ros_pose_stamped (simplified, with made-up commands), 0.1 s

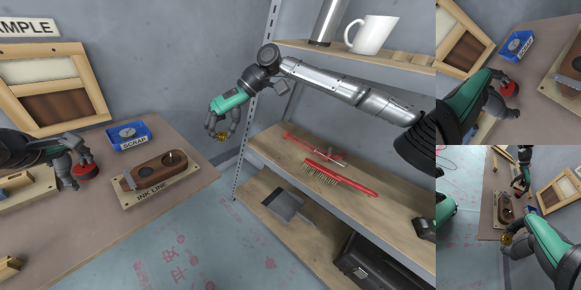R 572 -146 116, -1 1 -100, 2 100 1, 23, tips 15 27 124, 24 65 126, 6 65 126, -10 43 56, -22 42 51. L 563 234 43, 3 0 -100, -100 -1 -3, 69, tips 15 -5 125, 24 -89 125, 6 -88 125, -10 -41 66, -21 -40 59. Base. Camera 212 -24 392, 73 -23 -64, -24 -97 7
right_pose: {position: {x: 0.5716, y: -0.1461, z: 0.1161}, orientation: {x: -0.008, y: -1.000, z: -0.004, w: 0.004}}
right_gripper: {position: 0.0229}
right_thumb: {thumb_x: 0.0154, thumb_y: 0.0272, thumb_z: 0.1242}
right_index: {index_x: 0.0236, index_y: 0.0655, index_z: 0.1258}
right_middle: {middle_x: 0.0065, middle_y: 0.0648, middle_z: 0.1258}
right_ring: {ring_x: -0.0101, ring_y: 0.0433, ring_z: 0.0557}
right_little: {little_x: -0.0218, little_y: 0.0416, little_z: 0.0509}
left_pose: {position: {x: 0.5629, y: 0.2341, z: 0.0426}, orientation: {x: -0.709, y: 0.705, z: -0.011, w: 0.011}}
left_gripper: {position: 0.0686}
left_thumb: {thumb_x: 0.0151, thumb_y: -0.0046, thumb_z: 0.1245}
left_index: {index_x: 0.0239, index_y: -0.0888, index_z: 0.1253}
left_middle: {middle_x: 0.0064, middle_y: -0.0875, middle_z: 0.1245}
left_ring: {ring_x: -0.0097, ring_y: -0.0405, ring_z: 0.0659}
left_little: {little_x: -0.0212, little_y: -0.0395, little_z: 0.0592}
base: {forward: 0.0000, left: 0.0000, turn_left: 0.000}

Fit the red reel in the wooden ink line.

right_pose: {position: {x: 0.5734, y: -0.1455, z: 0.1162}, orientation: {x: -0.008, y: -1.000, z: -0.004, w: 0.005}}
right_gripper: {position: 0.0080}
right_thumb: {thumb_x: 0.0166, thumb_y: 0.0440, thumb_z: 0.1193}
right_index: {index_x: 0.0221, index_y: 0.0553, index_z: 0.1231}
right_middle: {middle_x: 0.0062, middle_y: 0.0575, middle_z: 0.1233}
right_ring: {ring_x: -0.0102, ring_y: 0.0436, ring_z: 0.0555}
right_little: {little_x: -0.0214, little_y: 0.0416, little_z: 0.0509}
left_pose: {position: {x: 0.5694, y: 0.2366, z: 0.0541}, orientation: {x: -0.709, y: 0.705, z: 0.001, w: -0.001}}
left_gripper: {position: 0.0705}
left_thumb: {thumb_x: 0.0152, thumb_y: -0.0046, thumb_z: 0.1245}
left_index: {index_x: 0.0240, index_y: -0.0888, index_z: 0.1254}
left_middle: {middle_x: 0.0062, middle_y: -0.0914, middle_z: 0.1261}
left_ring: {ring_x: -0.0097, ring_y: -0.0403, ring_z: 0.0652}
left_little: {little_x: -0.0218, little_y: -0.0397, little_z: 0.0592}
base: {forward: 0.0000, left: -0.0001, turn_left: 0.000}
